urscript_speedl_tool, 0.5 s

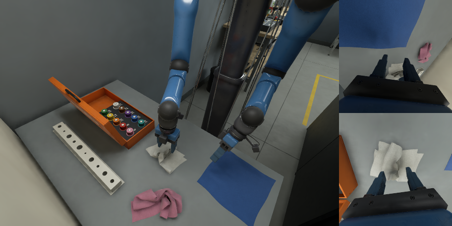R 12 629 440, 0 100 0, 89 0 -45, 56. L 224 607 381, -45 87 -23, -57 -47 -68, 44. Base. Camera 701, 3 69 73, 100 -4 0

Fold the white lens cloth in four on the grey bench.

speedl(in_tool([0.000, -0.035, -0.008, 0.00, 0.00, -0.65]), a=5) # right
rq_move(125) # right
speedl(in_tool([-0.006, 0.032, 0.016, 0.24, 0.11, -0.04]), a=5) # left
rq_move(152) # left
set_base([0.000, 0.000, 0.000])
